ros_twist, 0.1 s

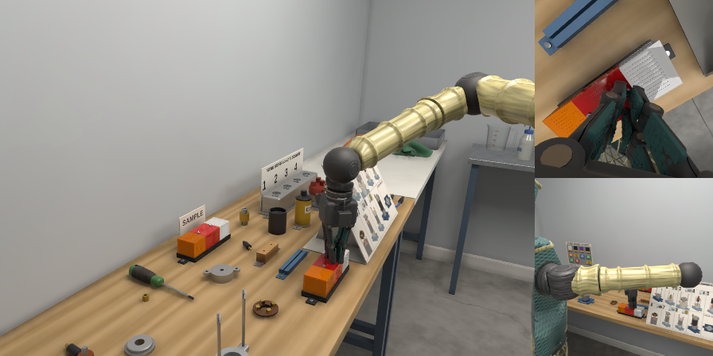R 578 -276 935, 0 0 -100, -77 -64 0, 8. Camera 284 647 1435, 45 -84 -31, -88 -48 3

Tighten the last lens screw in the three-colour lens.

twist: {linear: {x: 0.029, y: 0.009, z: 0.000}, angular: {x: 0.01, y: -0.01, z: -1.92}}
gripper: {position: 0.006}
